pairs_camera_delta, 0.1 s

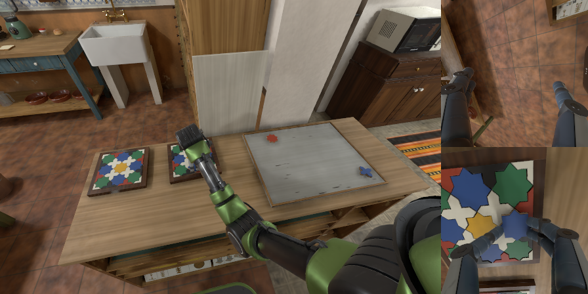R -117 73 822, 1 69 72, 24 70 -67, 37, tips 0 -27 144, 12 28 146, -12 27 146. L -509 615 588, -44 58 69, 89 37 26, 126, tips 0 75 145, 12 -74 147, -12 -74 146. Base. Head -12 47. Camera 1499, 0 -68 -73

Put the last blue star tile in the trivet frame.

R: position x=+0 y=+3 z=+3 grip=-15 thumb thumb_x=+0 thumb_y=+11 thumb_z=-3 index index_x=+0 index_y=-10 index_z=-3 middle middle_x=+0 middle_y=-10 middle_z=-3 | L: position x=+0 y=+0 z=+0 thumb thumb_x=+0 thumb_y=+0 thumb_z=+0 index index_x=+0 index_y=+0 index_z=-1 middle middle_x=+0 middle_y=+0 middle_z=+0 | base forward=+0 left=+0 turn_left=+0.0
